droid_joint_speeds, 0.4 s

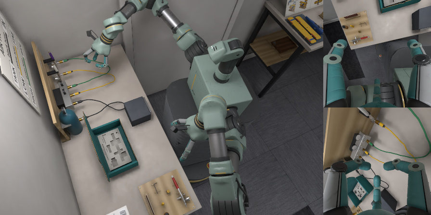R joints 129 61 -118 111 -113 73 20, 558 -321 213, 56 11 -82, -81 -15 -57, 32, tips 0 -24 133, 21 12 132, -21 12 132. L joints 130 51 -65 132 -95 141 -23, 247 227 332, 17 1 -99, 44 -90 7, 142, tips 0 82 147, 71 -41 147, -71 -41 147. Torso joints 237. Base. Camera 474 484 1166, -17 -44 -88, -96 26 6

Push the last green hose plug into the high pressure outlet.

done
